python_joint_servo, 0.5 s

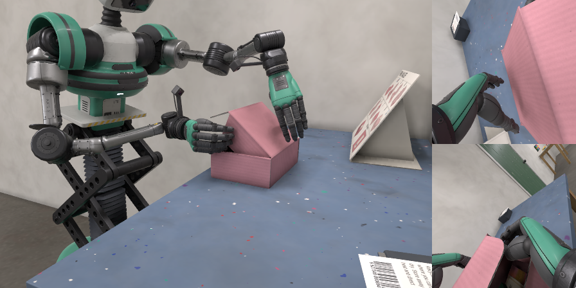R joints 27 19 -45 106 -59 -66 164, 603 -86 908, 94 35 -1, 35 -94 2, 0, tips 15 39 124, 21 52 124, 4 52 125, -13 50 121, -28 50 109. L joints 92 5 -65 46 56 -82 -28, 687 67 912, 6 51 -86, -54 74 40, 96, tips 15 12 123, 22 -106 124, 4 -106 125, -13 -107 121, -28 -104 102. Torso joints 195. Base. Camera 1051 -776 1089, -56 79 -25, 82 58 1
right.servo_j([0.472, 0.327, -0.793, 1.851, -1.034, -1.155, 2.868])
right.gripper.move(0.000)
right.move_thumb(0.015, 0.039, 0.124)
right.move_index(0.021, 0.052, 0.124)
right.move_middle(0.004, 0.052, 0.125)
right.move_ring(-0.013, 0.050, 0.121)
right.move_little(-0.028, 0.050, 0.109)
left.servo_j([1.608, 0.096, -1.138, 0.801, 0.976, -1.425, -0.496])
left.gripper.move(0.096)
left.move_thumb(0.015, 0.012, 0.123)
left.move_index(0.022, -0.106, 0.124)
left.move_middle(0.004, -0.106, 0.125)
left.move_ring(-0.013, -0.107, 0.121)
left.move_little(-0.028, -0.104, 0.102)
torso.move(0.195)
base.move(0.000, 0.000, 0.000)

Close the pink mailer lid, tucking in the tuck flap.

right.servo_j([0.474, 0.325, -0.793, 1.844, -1.026, -1.153, 2.864])
right.move_thumb(0.016, 0.062, 0.114)
right.move_index(0.020, 0.041, 0.120)
right.move_middle(0.005, 0.043, 0.120)
right.move_ring(-0.012, 0.047, 0.120)
right.move_little(-0.028, 0.049, 0.109)
left.servo_j([1.569, 0.108, -1.192, 0.807, 0.993, -1.360, -0.475])
left.move_index(0.021, -0.106, 0.124)
left.move_middle(0.004, -0.107, 0.125)
left.move_ring(-0.012, -0.106, 0.122)
